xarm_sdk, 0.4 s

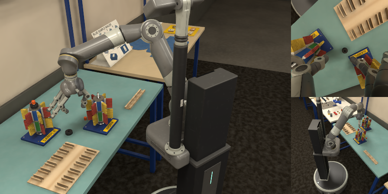R 424 416 189, 10 -1 -100, 4 100 0, 65, tips 0 -45 176, 30 125 157, 0 43 178, -30 122 159. Base. Camera -800 831 986, 70 -49 -51, -58 -82 -1
arm.set_servo_cartesian([424.3, 416.0, 189.2, -179.8, 5.7, 177.8])
arm.set_gripper_position(365)
arm.move_thumb(0.0, -45.4, 175.7)
arm.move_index(30.3, 124.7, 157.0)
arm.move_middle(0.0, 43.4, 178.0)
arm.move_ring(-30.3, 122.0, 159.4)
base.move(0.0, 0.0, 0.0)

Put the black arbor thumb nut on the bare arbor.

arm.set_servo_cartesian([461.1, 447.4, 99.9, -179.8, 1.3, 202.0])
arm.set_gripper_position(368)
arm.move_thumb(0.0, -45.5, 175.7)
arm.move_index(30.3, 124.3, 157.2)
arm.move_middle(0.0, 43.9, 178.1)
arm.move_ring(-30.3, 125.9, 155.5)
